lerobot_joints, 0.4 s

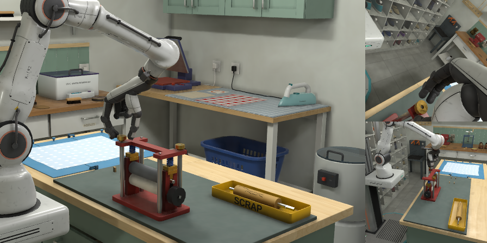R joints 3 15 100 -1 104 -162, 500 82 241, 1 1 -100, -46 89 0, 37, tips 21 37 177, 33 96 178, 9 96 178, -14 57 94, -31 55 85. Torso joints 578. Base. Camera -561 -1325 660, 67 71 -21, 73 -68 1
{"j1.pos": 3.4, "j2.pos": 14.7, "j3.pos": 100.3, "j4.pos": -0.6, "j5.pos": 103.9, "j6.pos": -162.0, "grip.pos": 27, "thumb_x.pos": 21.2, "thumb_y.pos": 37.0, "thumb_z.pos": 176.5, "index_x.pos": 33.4, "index_y.pos": 95.8, "index_z.pos": 177.8, "middle_x.pos": 9.2, "middle_y.pos": 95.7, "middle_z.pos": 177.9, "ring_x.pos": -13.9, "ring_y.pos": 57.2, "ring_z.pos": 93.5, "little_x.pos": -30.6, "little_y.pos": 55.3, "little_z.pos": 84.7, "t1.pos": 577.7, "forward.pos": 0.0, "left.pos": 0.0, "turn_left.pos": 0.0}

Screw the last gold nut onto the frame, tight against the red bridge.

{"j1.pos": 3.2, "j2.pos": 15.0, "j3.pos": 99.9, "j4.pos": -1.3, "j5.pos": 104.4, "j6.pos": -161.5, "grip.pos": 20, "thumb_x.pos": 21.2, "thumb_y.pos": 44.0, "thumb_z.pos": 176.5, "index_x.pos": 33.4, "index_y.pos": 89.8, "index_z.pos": 177.8, "middle_x.pos": 9.2, "middle_y.pos": 88.7, "middle_z.pos": 177.9, "ring_x.pos": -13.9, "ring_y.pos": 57.2, "ring_z.pos": 93.5, "little_x.pos": -30.4, "little_y.pos": 55.3, "little_z.pos": 84.8, "t1.pos": 577.7, "forward.pos": 0.1, "left.pos": 0.1, "turn_left.pos": 0.0}
